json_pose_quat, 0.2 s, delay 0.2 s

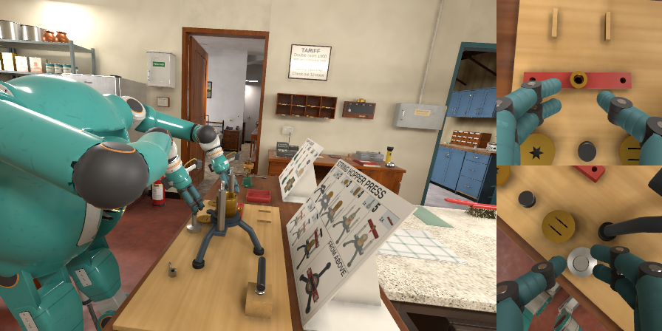R 349 62 95, 32 34 -89, 70 -71 -2, 25, tips 0 -22 146, 12 19 147, -12 21 147. L 448 223 95, 47 -2 -88, 0 -100 2, 36, tips 0 27 145, 12 -26 147, -12 -26 146. Base. Camera 563 -615 395, -8 97 -22, 99 9 7
{"right": {"position": [0.349, 0.062, 0.095], "rotation": [0.098, -0.899, -0.367, -0.218], "gripper": 0.025, "thumb": [0.000, -0.022, 0.146], "index": [0.012, 0.019, 0.147], "middle": [-0.012, 0.021, 0.147]}, "left": {"position": [0.448, 0.223, 0.095], "rotation": [0.010, 0.970, 0.002, 0.243], "gripper": 0.036, "thumb": [0.000, 0.027, 0.145], "index": [0.012, -0.026, 0.147], "middle": [-0.012, -0.026, 0.146]}, "base": [0.000, 0.000, 0.000]}

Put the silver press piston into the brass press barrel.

{"right": {"position": [0.349, 0.062, 0.092], "rotation": [0.098, -0.899, -0.367, -0.219], "gripper": 0.010, "thumb": [0.000, -0.014, 0.146], "index": [0.012, 0.011, 0.147], "middle": [-0.012, 0.013, 0.147]}, "left": {"gripper": 0.035, "index": [0.012, -0.026, 0.146]}}
